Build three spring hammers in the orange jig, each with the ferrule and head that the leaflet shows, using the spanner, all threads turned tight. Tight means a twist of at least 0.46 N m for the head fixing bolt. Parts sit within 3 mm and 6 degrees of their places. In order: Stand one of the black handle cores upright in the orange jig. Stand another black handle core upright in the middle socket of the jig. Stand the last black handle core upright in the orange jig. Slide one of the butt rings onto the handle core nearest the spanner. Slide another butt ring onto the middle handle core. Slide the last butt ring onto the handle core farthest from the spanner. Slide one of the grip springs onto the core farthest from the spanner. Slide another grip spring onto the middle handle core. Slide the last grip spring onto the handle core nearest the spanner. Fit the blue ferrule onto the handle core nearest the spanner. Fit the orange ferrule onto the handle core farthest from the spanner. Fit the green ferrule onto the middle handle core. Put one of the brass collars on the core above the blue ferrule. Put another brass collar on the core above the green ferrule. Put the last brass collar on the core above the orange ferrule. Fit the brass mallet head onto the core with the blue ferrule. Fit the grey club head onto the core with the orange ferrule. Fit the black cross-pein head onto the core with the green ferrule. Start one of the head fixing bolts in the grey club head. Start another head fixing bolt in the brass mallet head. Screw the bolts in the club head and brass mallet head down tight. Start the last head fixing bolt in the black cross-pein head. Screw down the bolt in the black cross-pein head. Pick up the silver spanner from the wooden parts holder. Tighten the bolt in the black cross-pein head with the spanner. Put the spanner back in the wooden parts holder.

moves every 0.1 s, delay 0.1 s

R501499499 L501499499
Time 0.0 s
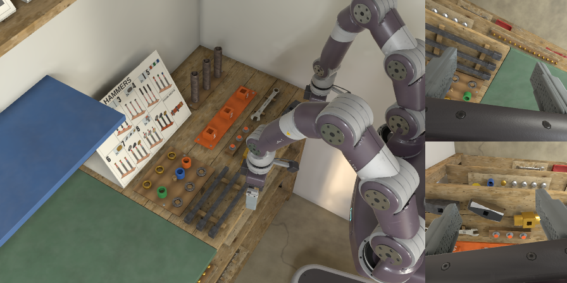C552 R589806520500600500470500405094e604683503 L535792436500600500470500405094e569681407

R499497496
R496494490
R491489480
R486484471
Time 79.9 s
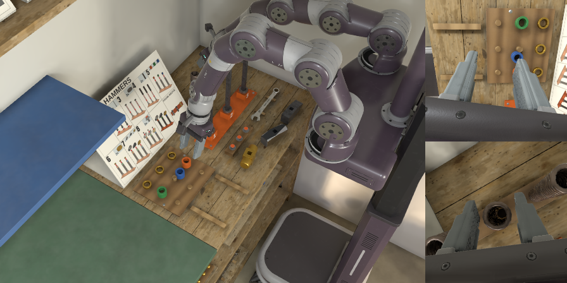C552 R496826609467584543579500562046e560728564 L488802479482597481426500567046e528685475

R502499500500500500460
R502499500500500500490
R502499499501500500490
R502499499501500500490
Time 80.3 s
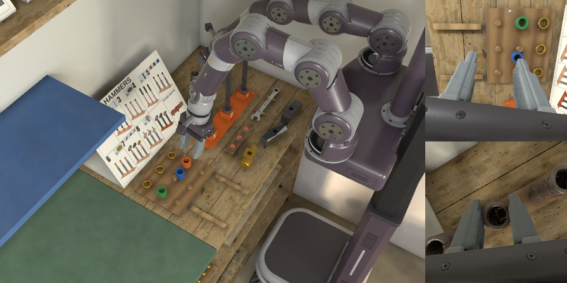C552 R496826610466584543579500562033e560728564 L488802479482597481426500567046e528685475

hold
hold
R502494500
R502487500
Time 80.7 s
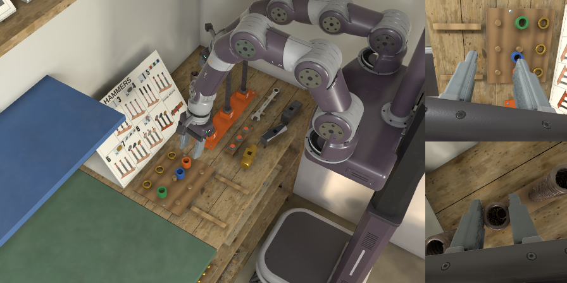C552 R496826609466584543579500562033e560728564 L488802479482597481426500567046e528685475

R501475499
R503466496
R509457487
R514454477
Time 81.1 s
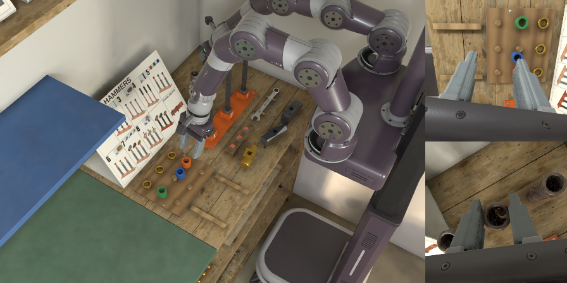C552 R497815609467584543579499562033e560719563 L488802479483597481426500567046e529685475

R516452469
R516452464
R513452461
R508452460
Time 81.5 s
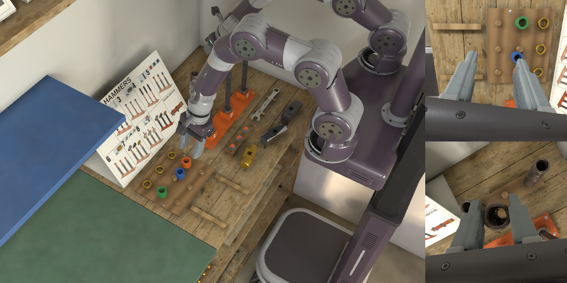C552 R503796595466584543579499562033e564697556 L488802479483597481426500567046e528685475

R502451461
R497449462
R494449463
R493450463
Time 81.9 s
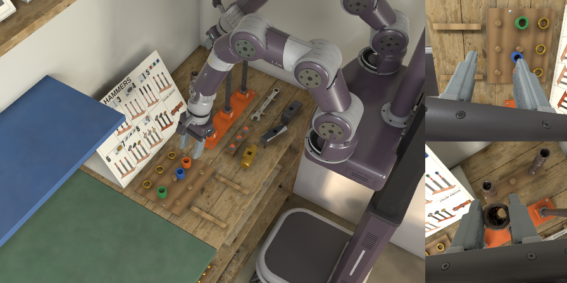C552 R503775579467584543579499561033e569679544 L488802479483597481426500567046e528685475

R493453460
R494458456
R496467449
R500479447
